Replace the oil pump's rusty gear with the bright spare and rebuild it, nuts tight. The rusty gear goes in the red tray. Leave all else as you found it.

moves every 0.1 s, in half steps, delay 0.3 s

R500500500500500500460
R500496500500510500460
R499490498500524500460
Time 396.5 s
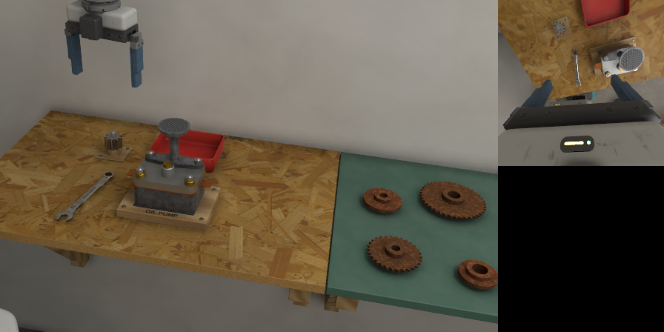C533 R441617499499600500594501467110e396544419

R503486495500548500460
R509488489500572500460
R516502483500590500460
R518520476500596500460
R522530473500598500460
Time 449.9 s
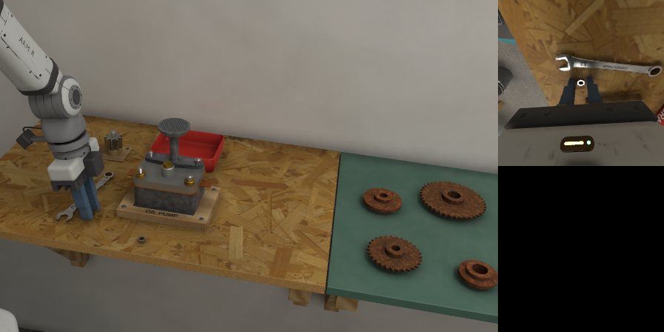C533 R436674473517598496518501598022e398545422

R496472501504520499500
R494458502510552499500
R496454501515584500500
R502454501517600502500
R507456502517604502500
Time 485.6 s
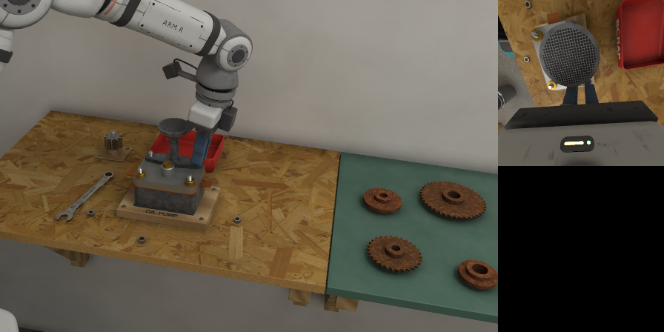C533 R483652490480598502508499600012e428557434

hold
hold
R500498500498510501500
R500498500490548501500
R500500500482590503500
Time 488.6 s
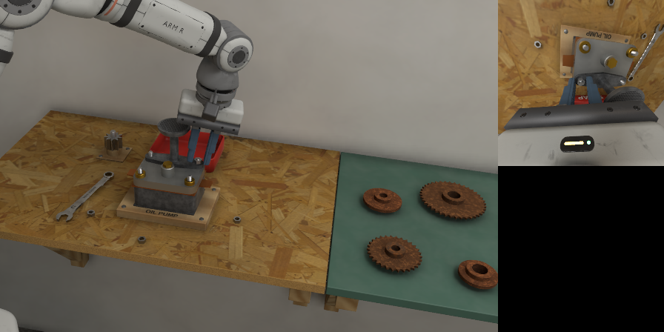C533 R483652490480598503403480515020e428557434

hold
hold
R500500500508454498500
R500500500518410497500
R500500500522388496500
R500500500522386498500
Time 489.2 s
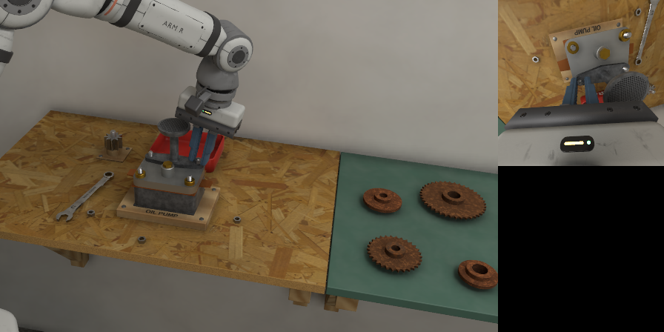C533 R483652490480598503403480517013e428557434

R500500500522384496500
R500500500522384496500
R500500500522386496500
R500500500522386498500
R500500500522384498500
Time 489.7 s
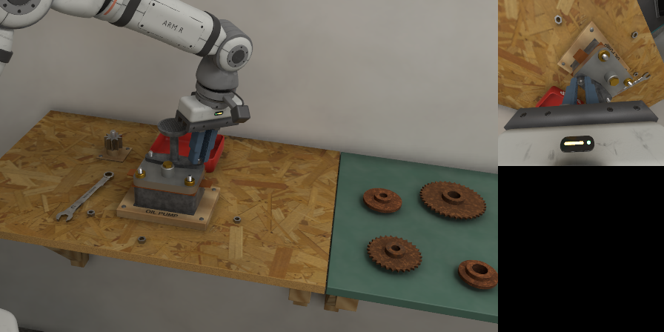C533 R483652490481598503436490424013e428557434

R500500500522384496500
R500500500524386496500
R500500500524386497500
R500500500522386498500
R501500502522384496500
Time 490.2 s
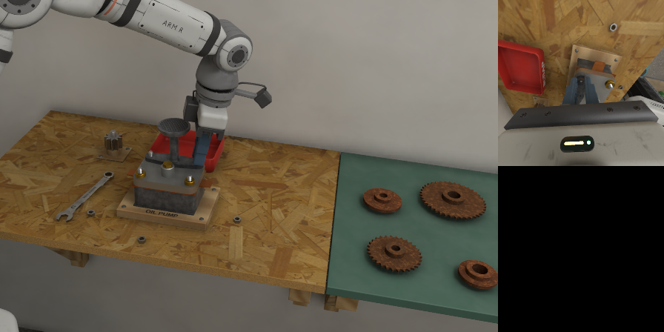C533 R483652490480598503533509406013e428557434

R501500502522384496500
R501500502522386496500
R501500502524386496500
R501502502524384497500
R500502500522384498500
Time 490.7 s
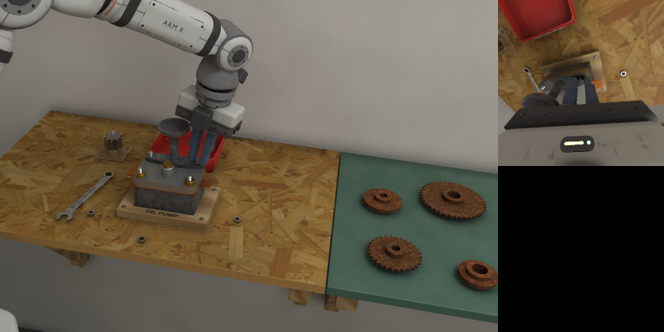C533 R483652490480598502596520482013e428557434

R500502500522386496500
R500502500524386496500
R500502500524386496500
R500502500522386496500
R500500500520388497500
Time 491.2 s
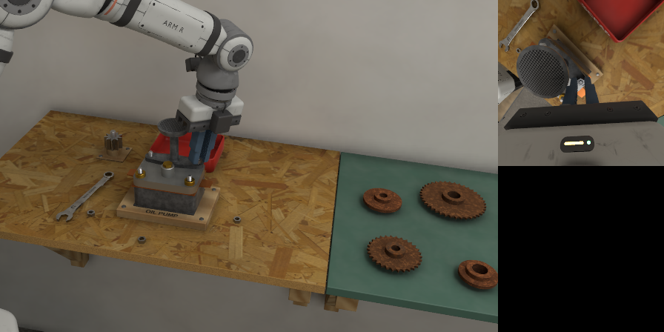C533 R483652490480598503564511576013e428557434

R500500500518408497500
R500500500514432498507
R500500500508462500500
hold
R500500500
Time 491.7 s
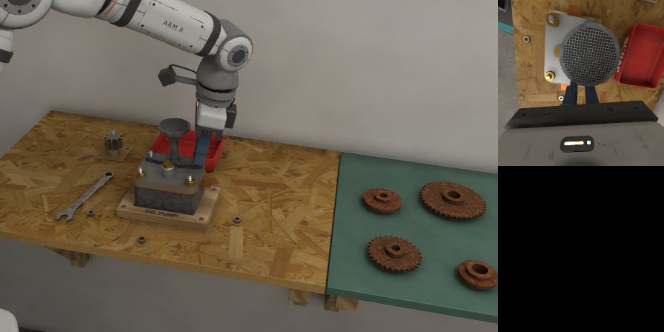C533 R483652490480598503483494598013e428557434

R500500500499510498500
R500500500492548500500
R500498500482590503500
R500500500476614504500
R500500500476620504500
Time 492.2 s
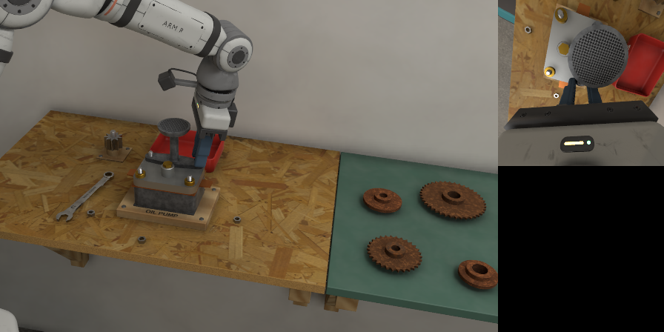C533 R483652490481598503490495599020e428557434

R500500500478620504500
R500498500478620504500
R498498501476620504500
R498500501476620504500
R500500500476620503500
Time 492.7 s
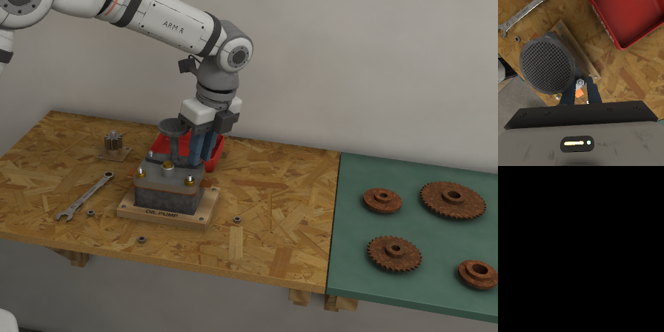C533 R483652490480598503580514558020e428557434

R500500500476620503500
R500498500476618504500
R499500498478618504500
R501500498478620504500
R500498500478620504500
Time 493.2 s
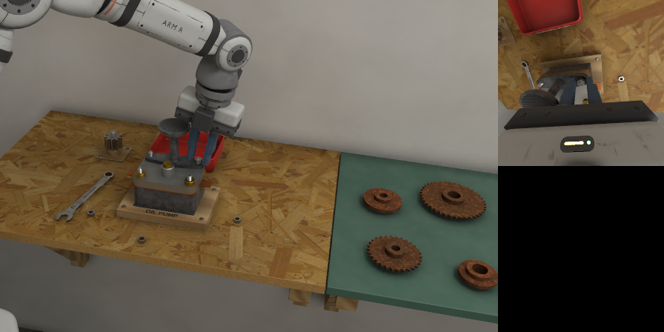C533 R483652490480598503587519454020e428557434

R500498500476620504500
R500500500476620504500
R500500500476620504500
R500500500478620504500
R500500500478620502500
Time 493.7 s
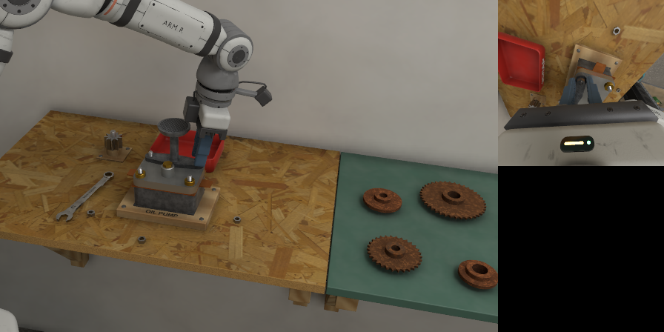C533 R483652490480598503500503400020e428557434

R500498500476620503500
R500498500476618504500
R500500500478618504500
R500500500478620504500
R500500500478612504491
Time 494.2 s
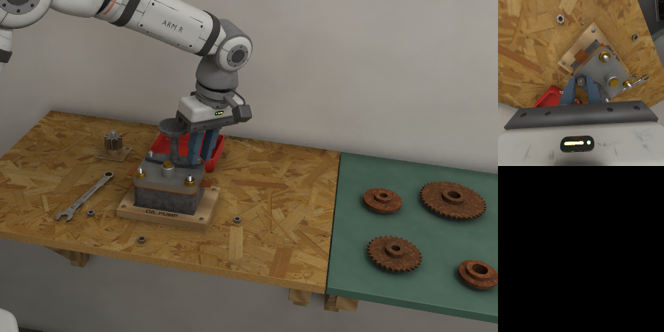C533 R483652490480598503413484454020e428557434

R500500500486572502500
R500500500494528500500
hold
R500500500500500500500
hold
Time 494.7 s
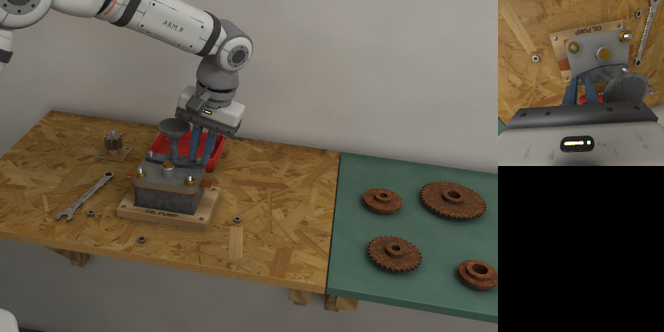C533 R483652490481598503406480528013e428557434

hold
R500500500508454500500
R500500500518408497500
R500500500522386496500
R500500500522386498500
R500500500522386498500
R500500500522386498500
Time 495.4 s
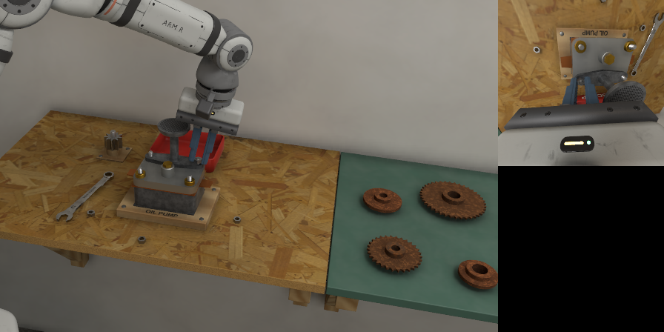C533 R483652490481598503403481486013e428557434

R500500500524386496500
R500500500522384496500
R500500500522384496500
R500500500522384496500
R500500500522386496500
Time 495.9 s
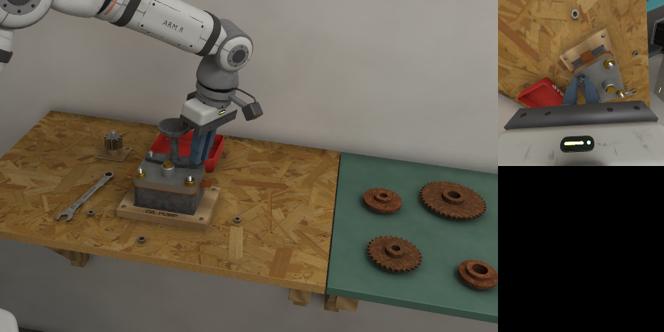C533 R483652490480598503462496408013e428557434

R500500500522386498500
R500500500522386498500
R500500500524386497500
R500500500524384496500
R500500500522384496500
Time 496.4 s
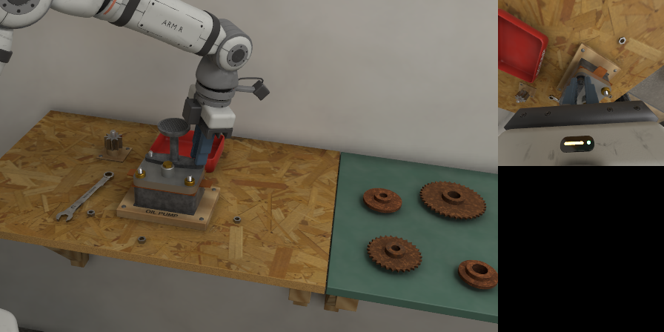C533 R483652490480598502560514421013e428557434

R500500500522386496500
R500500500522386498500
R500500500522384498500
R500500500522384496500
R500502500524386496500
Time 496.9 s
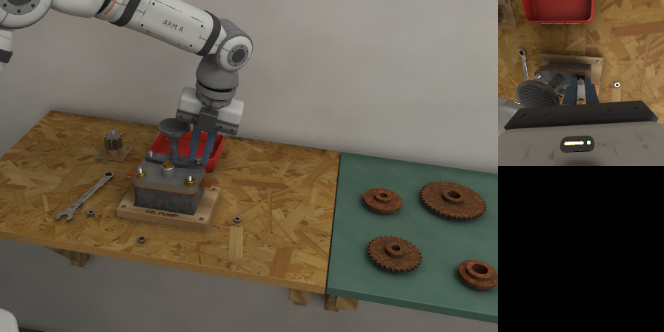C533 R483652490480598503597519513013e428557434

R500502500524386496500
R500502500522386496500
R500500500520388497500
R500500500518408497500
R500500500514432498507
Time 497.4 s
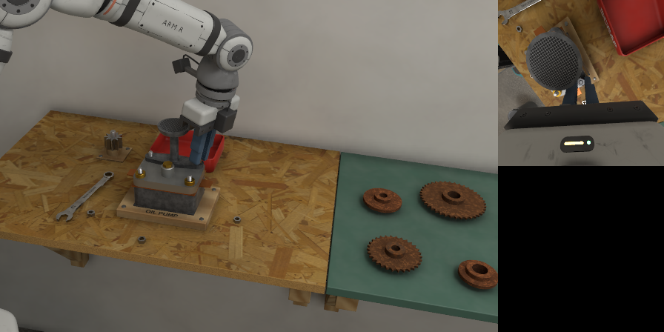C533 R483652490480598503538505593013e428557434

R500500500508464500500
hold
R500500500500498500500
R500500500500508500500
R500500500492548500500
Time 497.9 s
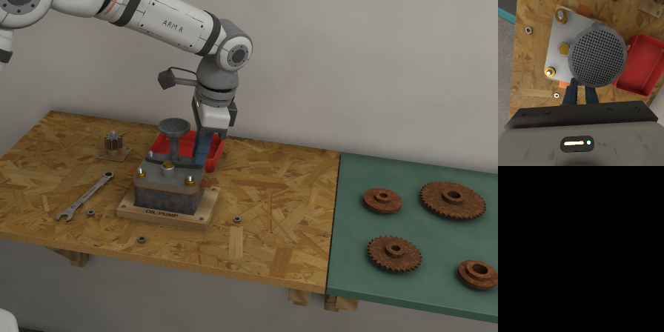C533 R483652490480598503477493597018e428557434

R500500500482592503500
R498498501478614504500
R500500500476618504500
R500498500476620504500
R500500500476620504500
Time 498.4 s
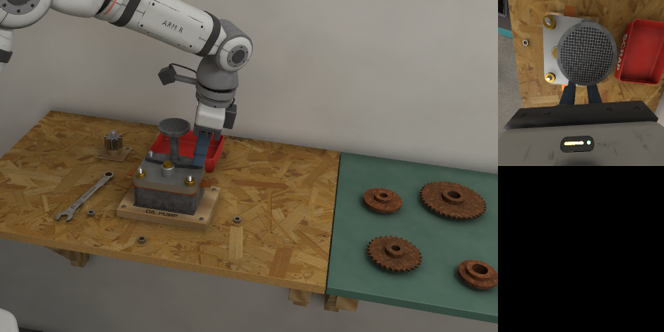C533 R483652490480598503520501598020e428557434

R500500500476620503500
R500500500476620503500
R500500500478618504500
R500498500478618504500
R499498498476620504500
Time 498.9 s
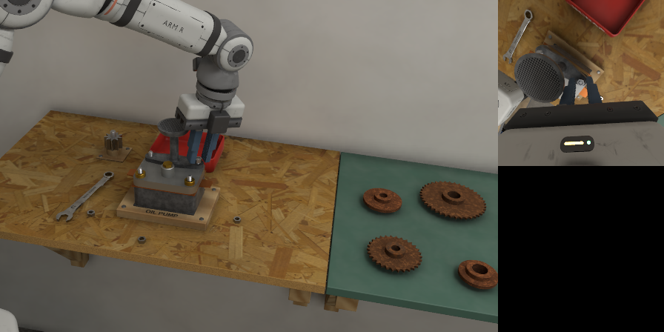C533 R483652490480598502594518528020e428557434

R500500500476620504500
R500500500476620504500
R500500500478620502500
R500498500478620502500
R500498500476620504500
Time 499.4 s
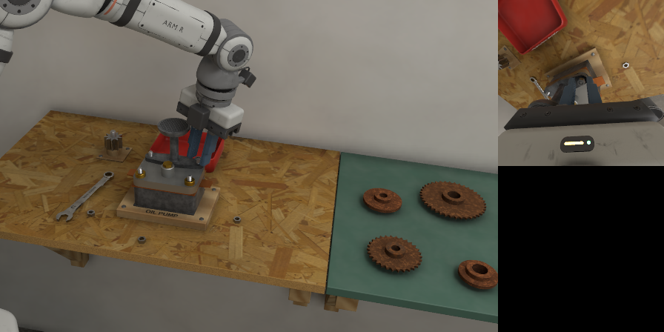C533 R483652490480598503568516428020e428557434

R500500500476620504500
R500500500478620504500
R500500500478618504500
R499498498478620504500
R500500500476620504500
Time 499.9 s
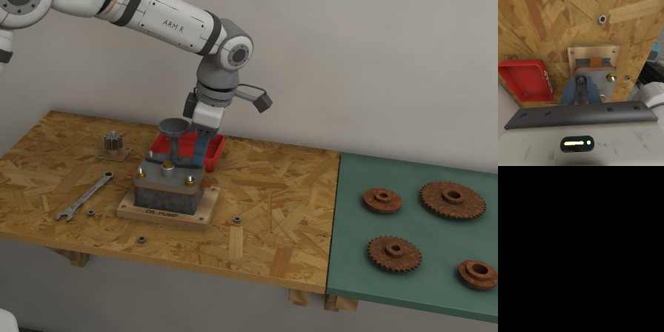C533 R483652490480598503468496405020e428557434

R500498500476620504500
R500500500476618504500
R500500500478612502491
R498500501486572502500
hold
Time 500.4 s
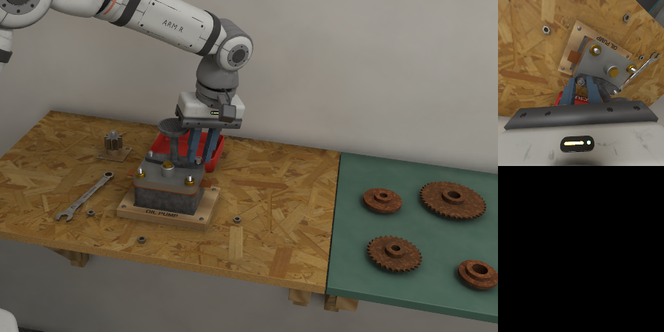C533 R483652490480598503403480485020e428557434

R500500500500504500500
hold
hold
R500500500508452498500
R500500500518404497500
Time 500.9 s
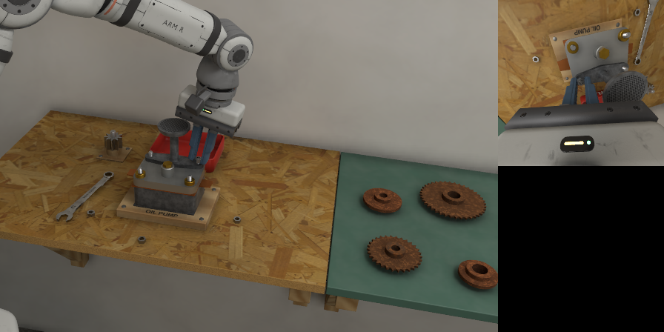C533 R483652490480598503406480528013e428557434

R500500500522382498500
R500500500524380497500
R500500500524380496500
R500500500524380496500
R500500500522380496500
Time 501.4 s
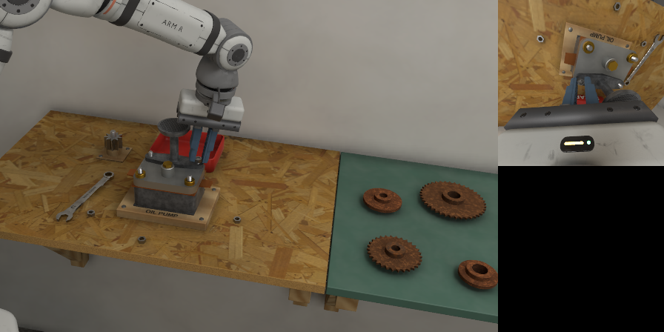C533 R483651490480598503409482463013e428557434

R500500500522380498500
R500500500524380497500
R500500500524380497500
R500500500524380496500
R500500500524380496500
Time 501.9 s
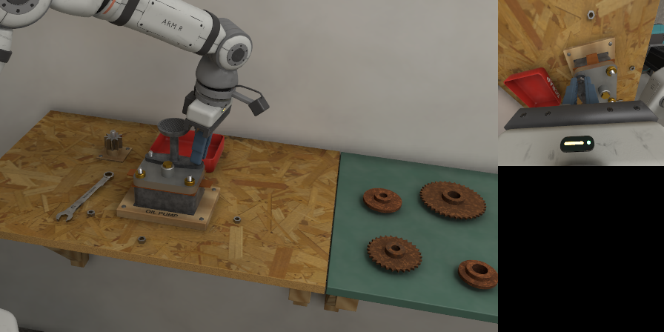C533 R483651490480598503490500401013e428557434

R501500502524380496500
R501500502524380497500
R501500502524380497500
R501500502524380496500
R501500502524380496500
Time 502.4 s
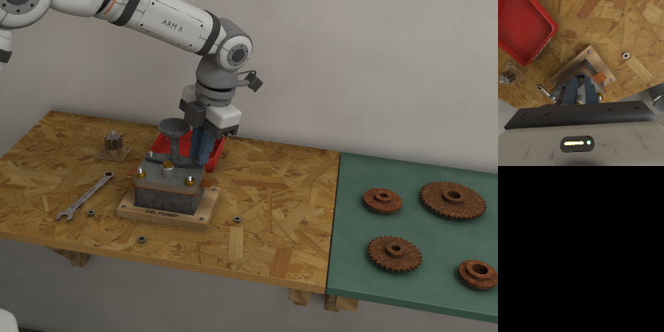C533 R483651490480598503582518445013e428557434

R500502500524380496500
R500502500524380497500
R500502500524380496500
R500502500524380496500
R498502501522386496500
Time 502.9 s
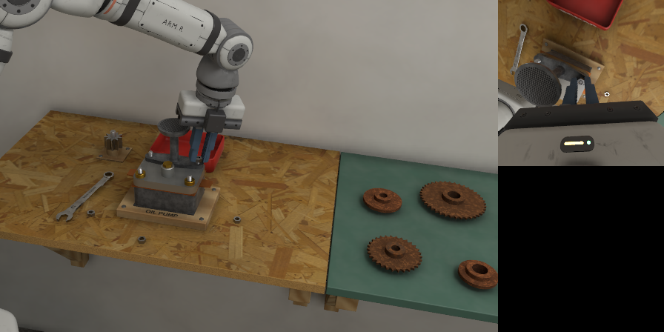C533 R483651490480598503585516549013e428557434

R500502500514426498500
R500500500
R500494500
R500486500
R500480500
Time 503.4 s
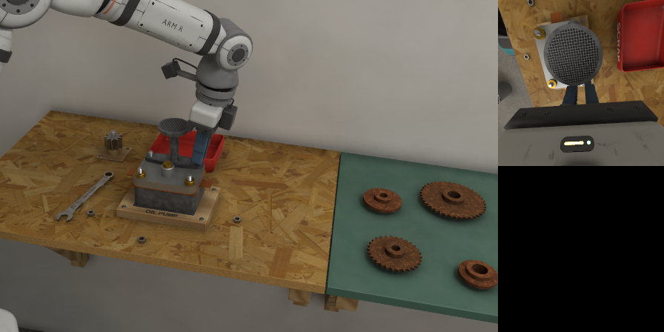C533 R483651490480598503517501598013e428557434

R500480500500500500500
R500488500
hold
hold
R504486499
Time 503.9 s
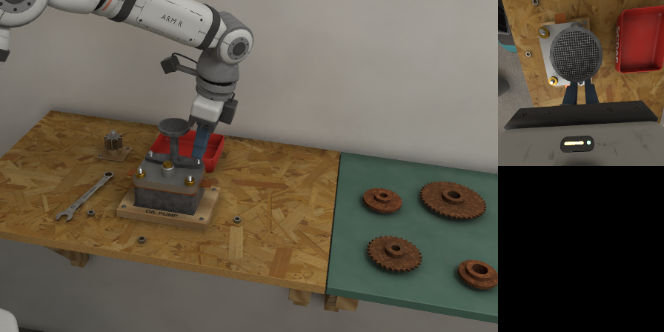C533 R483648490480598503517501598013e427556433

R512480499
R534504501
R555540505
R569566508
R570572506
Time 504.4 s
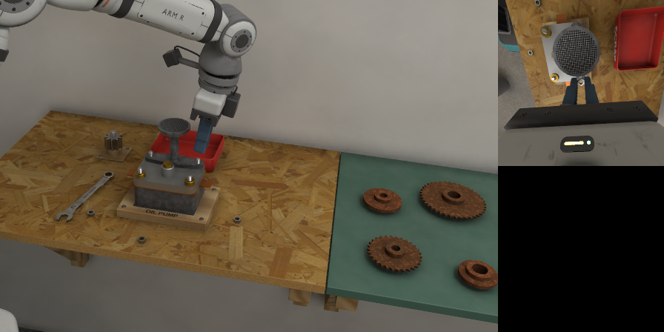C533 R486646490480598503517500598013e429557434

R566574505
R562574506
R543566505
R519554503
R504538501
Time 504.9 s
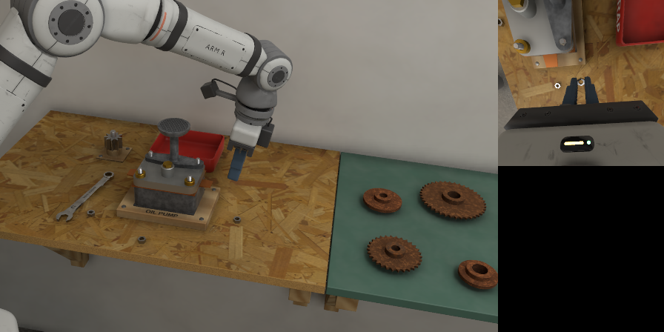C533 R504664491480598503517501598013e444570441

R502526499499500498509
R500514500
R498506501500500500500
hold
hold
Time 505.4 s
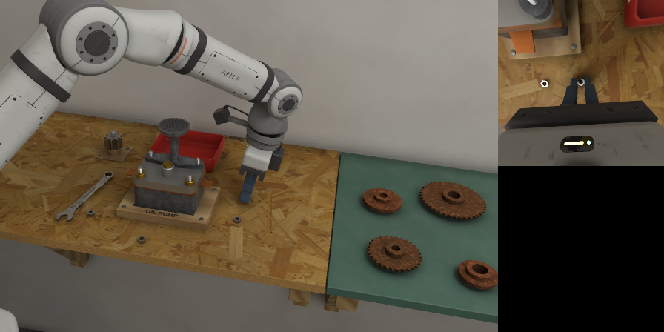C533 R506674492481598503517501598019e448575443

R499498498
hold
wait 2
R504484499500504500500
R508462500498510499540
R514430498495530497540
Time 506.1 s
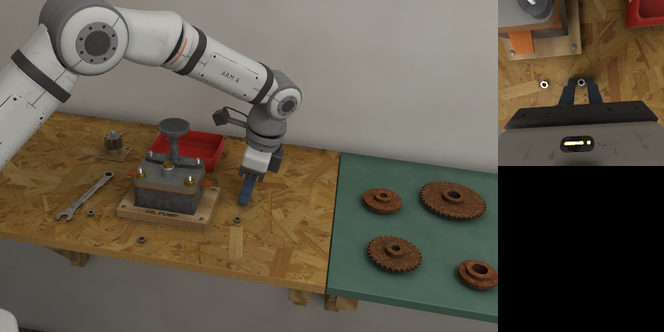C533 R506674492480598503518501598022e448575443

R518408497490548494540
R515392496488562495540
R505390496488568493537
R481396497490572492500
R452406499490576492500
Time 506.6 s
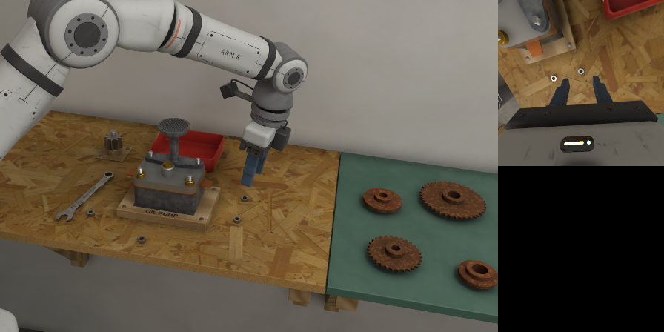C533 R510656491484599502547506588052e445570440

R425424500490574492500
R407444503492570494500
R397456503494566493500
R397462503496564493500
R399472503496566493500
